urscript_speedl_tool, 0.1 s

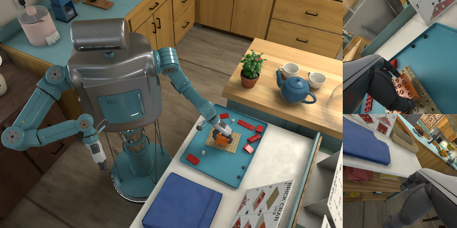R -367 1147 639, 0 100 0, 35 0 -94, 54, tips 15 0 124, 16 95 125, 6 43 74. L 192 1258 823, 0 100 0, -92 0 38, 40, tips 15 -8 124, 15 -81 125, 7 -45 63. Base. Camera 2130, -4 78 62, 100 6 0

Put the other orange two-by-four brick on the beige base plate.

speedl(in_tool([0.000, 0.000, 0.000, 0.00, 0.00, 0.00]), a=5) # right
rq_move(109) # right
set_thumb([0.000, 0.000, 0.000]) # right
set_index([0.000, 0.000, 0.000]) # right
set_middle([0.000, 0.000, 0.000]) # right
speedl(in_tool([-0.003, 0.002, 0.035, 0.00, 0.00, 0.00]), a=5) # left
rq_move(189) # left
set_thumb([0.000, 0.000, 0.000]) # left
set_index([0.000, 0.000, 0.000]) # left
set_middle([0.000, 0.000, 0.000]) # left
set_base([0.000, 0.000, 0.00])
